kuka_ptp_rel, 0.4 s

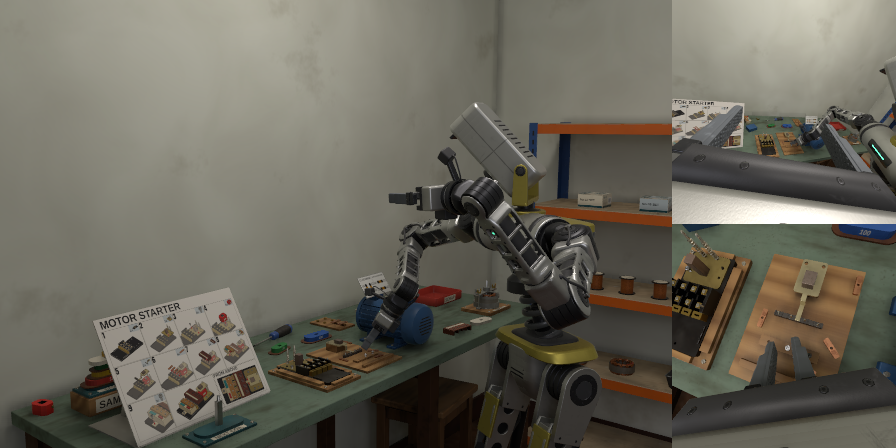R joints 36 72 -78 130 -163 76 103, 354 -329 54, 48 -28 -83, -50 -86 1, 21. L joints 66 48 -13 83 -50 85 -35, 464 237 558, 16 -99 -7, -99 -16 3, 110. Torso joints 465. Base. Camera 1120 1603 717, -32 -94 -14, -94 33 0

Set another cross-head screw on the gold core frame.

R: PTP_REL {A1 31.61, A2 -3.65, A3 -38.11, A4 -3.35, A5 -0.17, A6 -5.15, A7 12.83}
L: PTP_REL {A1 -0.14, A2 0.04, A3 0.04, A4 0.11, A5 0.02, A6 -0.05, A7 -0.04}
